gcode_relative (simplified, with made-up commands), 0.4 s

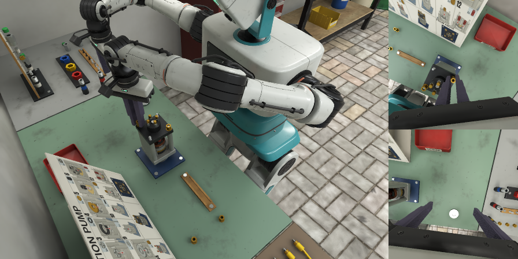R 378 -361 192, 0 0 -100, 4 -100 0, 128. L 403 -119 189, 0 0 -100, 61 -79 0, 14. Base. Camera 574 458 815, -36 -54 -76, -82 57 -1

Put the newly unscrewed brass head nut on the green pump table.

T2 G91 G1 X0.1 Y11.2 Z48.5 A0.0 B0.0 C-4.8 S0.0
